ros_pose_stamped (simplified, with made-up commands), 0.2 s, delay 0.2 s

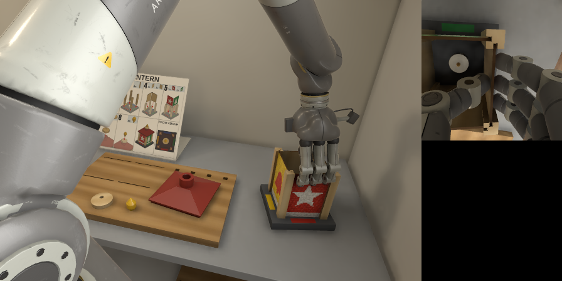R 660 -37 156, 1 -19 -98, -73 -67 12, 0, tips 0 -13 176, 30 11 178, 0 10 178, -30 10 178. Camera 61 -220 537, 67 58 -46, 67 -74 5
pose: {position: {x: 0.6598, y: -0.0374, z: 0.1559}, orientation: {x: 0.914, y: -0.396, z: 0.043, w: 0.084}}
gripper: {position: 0.0000}
thumb: {thumb_x: 0.0000, thumb_y: -0.0131, thumb_z: 0.1757}
index: {index_x: 0.0303, index_y: 0.0106, index_z: 0.1777}
middle: {middle_x: 0.0000, middle_y: 0.0101, middle_z: 0.1783}
ring: {ring_x: -0.0303, ring_y: 0.0098, ring_z: 0.1783}

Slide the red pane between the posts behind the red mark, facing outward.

pose: {position: {x: 0.6598, y: -0.0374, z: 0.1552}, orientation: {x: 0.914, y: -0.396, z: 0.043, w: 0.084}}
gripper: {position: 0.0150}
thumb: {thumb_x: 0.0000, thumb_y: -0.0207, thumb_z: 0.1757}
index: {index_x: 0.0303, index_y: 0.0181, index_z: 0.1776}
middle: {middle_x: 0.0000, middle_y: 0.0181, middle_z: 0.1782}
ring: {ring_x: -0.0303, ring_y: 0.0183, ring_z: 0.1782}
